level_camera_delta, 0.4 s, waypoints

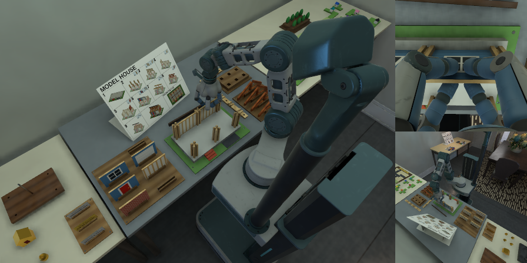R 47 895 770, -1 100 -1, 100 1 -8, 18, tips 0 -18 157, 18 0 157, 0 19 156, -19 0 157. Base. Camera 1819, 0 82 57, 100 0 0

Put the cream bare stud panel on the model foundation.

R500487500500500500509t500495501i506500500m500504501r495500501 B500500500
